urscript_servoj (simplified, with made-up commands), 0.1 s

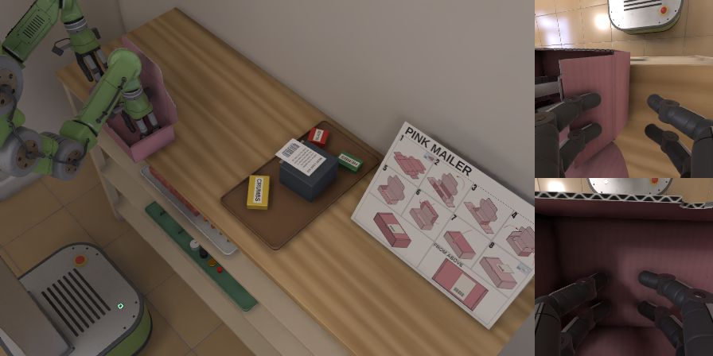R joints -23 -6 29 78 136 125 70, 440 -43 878, 1 0 -100, 1 100 0, 30, tips 18 -23 147, 18 23 147, -18 23 146, -18 -23 147. L joints 3 -11 35 90 135 156 26, 438 134 968, -3 -34 -94, 6 94 -34, 48, tips 18 32 147, 18 -32 147, -18 -32 146, -18 32 147. Torso joints 827. Base. Camera -73 -1092 2110, 42 43 -80, 71 -70 0
right: servoj([-0.4052, -0.1003, 0.5031, 1.3629, 2.3706, 2.1872, 1.2133])
right: rq_move(193)
right: set_thumb([0.018, -0.023, 0.147])
right: set_index([0.018, 0.023, 0.147])
right: set_middle([-0.018, 0.023, 0.146])
right: set_ring([-0.018, -0.023, 0.147])
left: servoj([0.0585, -0.1865, 0.6175, 1.5700, 2.3644, 2.7154, 0.4492])
left: rq_move(159)
left: set_thumb([0.018, 0.032, 0.147])
left: set_index([0.018, -0.032, 0.147])
left: set_middle([-0.018, -0.032, 0.146])
left: set_ring([-0.018, 0.032, 0.147])
set_torso([0.827])
set_base([0.000, 0.000, 0.0000])

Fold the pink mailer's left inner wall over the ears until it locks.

right: servoj([-0.4048, -0.0996, 0.4865, 1.3552, 2.3833, 2.1663, 1.2252])
right: rq_move(181)
right: set_index([0.018, 0.030, 0.149])
right: set_ring([-0.018, -0.026, 0.148])
left: servoj([0.0320, -0.1739, 0.5860, 1.5867, 2.3874, 2.6879, 0.4964])
left: set_middle([-0.018, -0.034, 0.147])
